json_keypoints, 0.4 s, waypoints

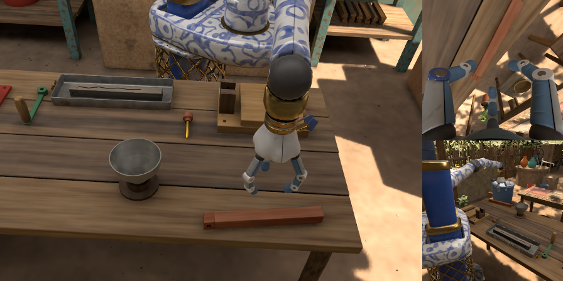R 425 -549 916, 4 -5 -100, 61 -79 6, 65, tips 0 -41 146, 35 20 146, -35 20 147. Base. Camera 575 -1061 1543, -35 61 -71, 84 54 5
{"arm": {"points": [419.4, -543.6, 1036.0, 398.9, -515.4, 913.6, 450.5, -582.8, 918.9], "thumb": [0.0, -41.0, 146.3], "index": [34.7, 20.3, 146.3], "middle": [-35.0, 20.2, 146.6]}, "base": [0.0, 0.0, 0.000]}

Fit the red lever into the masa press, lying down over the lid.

{"arm": {"points": [419.9, -543.2, 1036.2, 399.3, -515.0, 913.8, 450.9, -582.3, 919.1], "thumb": [0.0, -40.8, 146.3], "index": [34.1, 20.5, 146.4], "middle": [-34.6, 20.1, 146.9]}, "base": [-0.2, -15.4, 0.017]}
